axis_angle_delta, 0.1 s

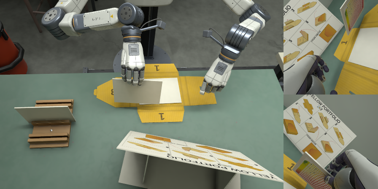R 620 -78 163, 29 -2 -96, 96 6 29, 0, tips 17 40 124, 23 54 126, 5 53 125, -13 50 122, -27 49 109. L 607 195 91, -4 3 -100, -81 58 5, 30, tips 16 -16 107, 16 -78 107, 6 -43 74, -10 -40 66, -21 -39 60. Camera 1067 -108 832, -50 5 -86, 5 100 3

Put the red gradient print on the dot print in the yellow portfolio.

right position: -2.6 4.0 -1.3; rotation: -0.06 -0.98 0.21 9.8; thumb: -0.1 1.9 -0.8; index: -0.2 -1.3 -0.5; middle: 0.0 -0.3 -0.1; ring: 0.0 -0.3 -0.1; little: 0.0 0.1 0.0
left position: 0.0 0.0 0.0; gripper: 3.0; thumb: 0.0 0.0 0.0; index: 0.0 0.0 0.0; middle: 0.0 0.0 0.0; ring: 0.0 0.0 0.0; little: 0.0 0.0 0.1
